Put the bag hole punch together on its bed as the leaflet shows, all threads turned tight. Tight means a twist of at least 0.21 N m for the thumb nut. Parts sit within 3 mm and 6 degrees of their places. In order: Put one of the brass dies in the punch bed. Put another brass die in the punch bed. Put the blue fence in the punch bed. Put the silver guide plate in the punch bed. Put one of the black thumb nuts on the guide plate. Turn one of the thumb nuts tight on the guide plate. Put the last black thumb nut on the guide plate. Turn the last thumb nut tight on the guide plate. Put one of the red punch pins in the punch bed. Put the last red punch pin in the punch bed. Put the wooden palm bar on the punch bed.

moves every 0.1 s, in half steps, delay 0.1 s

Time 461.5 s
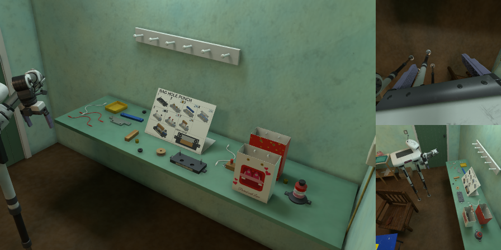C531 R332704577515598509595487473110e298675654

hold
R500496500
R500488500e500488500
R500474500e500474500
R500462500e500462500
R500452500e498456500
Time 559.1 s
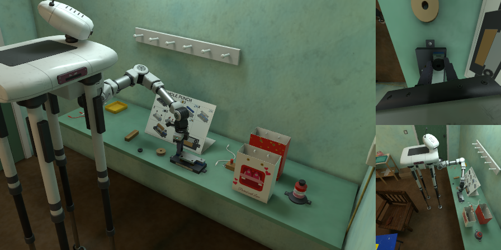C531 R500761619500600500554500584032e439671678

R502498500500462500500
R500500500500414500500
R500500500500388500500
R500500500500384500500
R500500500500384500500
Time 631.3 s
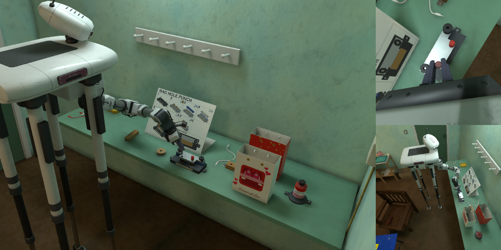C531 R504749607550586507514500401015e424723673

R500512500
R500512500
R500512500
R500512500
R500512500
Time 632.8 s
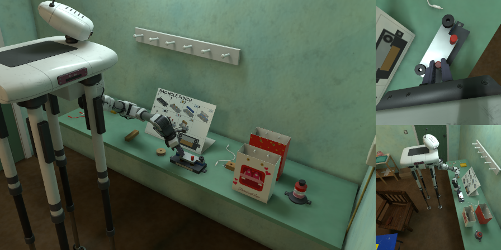C531 R504758607550586507514500401015e421726673

R500500500
hold
hold
hold
hold
hold
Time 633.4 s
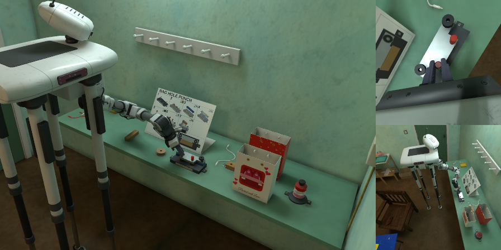C531 R504758607550586507514500401015e421726673

R500500500500500500511
hold
hold
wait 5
R500486502
R497468503
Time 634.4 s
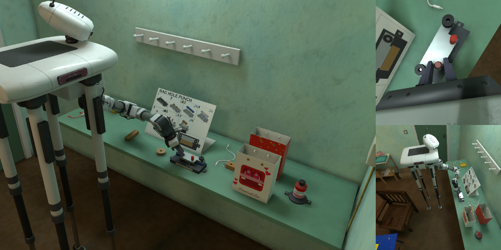C531 R504758607550586507514500401026e421725673

R484454517499492504500
R465450535494484507500e486468525
R440458562491474510500e455460541
R421470580489470514500e420476543
R409484587486466515500e397472545
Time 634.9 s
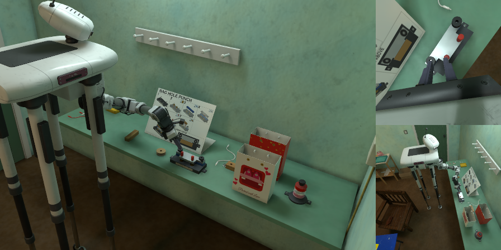C531 R493746618543590510530497405026e413719680

R403494590486466515528e382468540
R400500591488466516500
R399506589488466516500e364476517
R397510587490466516500e364462511
R397514587492466515500e363468496
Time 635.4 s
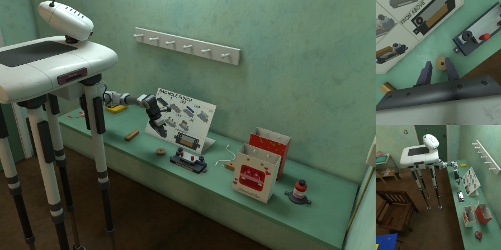C531 R471746639529595510554492417047e380712686

R396518584492466515500
R394522582495466513500
R395526578497466514500
R397530572497466512500
R405532564500470508500e397496441
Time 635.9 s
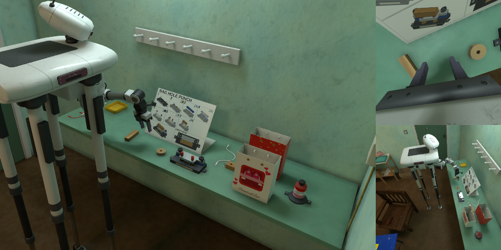C531 R444752660515598512577496437054e347708677

R413534553503474507500
R430534537505478503500
R447534524506482501500
R468530513506490499500
R486526505504494499500
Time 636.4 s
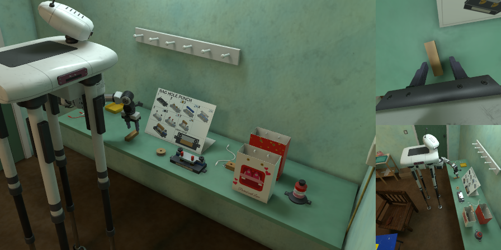C531 R426760671509598517589500454054e330708664

R498516501
hold
hold
hold
R500512502500500500490
R497526503500502500500
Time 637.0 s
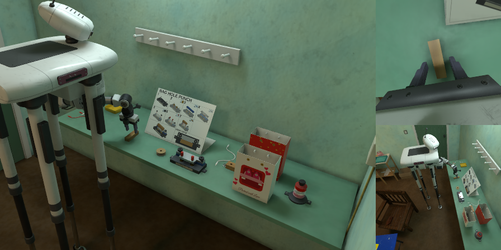C531 R425764671509598519589500455054e329709663

R497538503
R498542501
R500536502
R500524502
R500512500
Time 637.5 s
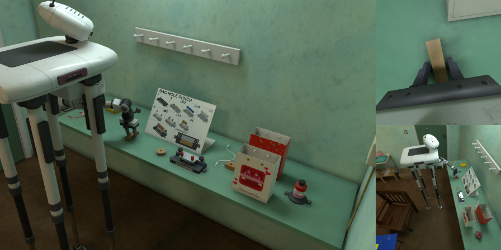C531 R425772672509598519589500455044e329711661

hold
hold
R500500500500500500460
R500500500500500500460
R500500500500500500460
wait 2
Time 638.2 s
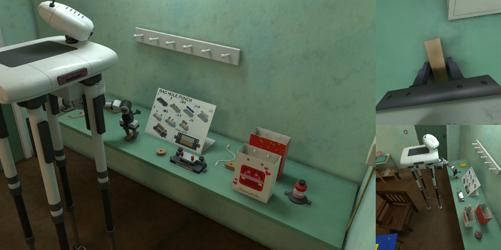C531 R425773672509598519589500455032e329712661

R500500500500500500468
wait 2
R502486499500504502500
R507472497498508501500
R523460489496518499500e518490521
R544456480494526499500
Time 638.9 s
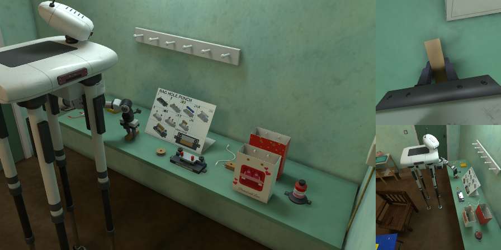C531 R426768671510598517586500449029e330710664

R568452467494536499500
R582452456494542499500
R593452448497546497500
R594456442501546496500
R595458438503546495500e612494555
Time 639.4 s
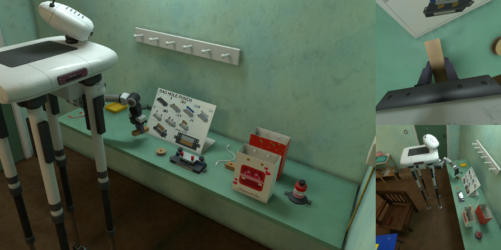C531 R447756659516598509562497422029e351707680

R595462436505546495500e622496548
R594464434505546497500
R593466430507546497500
R589468427509546498500
R587472426509546496500
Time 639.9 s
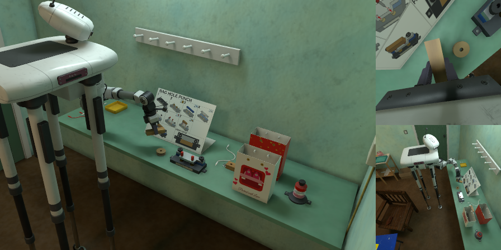C531 R468748644521598507530500404029e385703689

R588476424509546498500
R586478424509546498500
R585484419508546500500e629484477
R583488419506546501500
R583496419503546503500
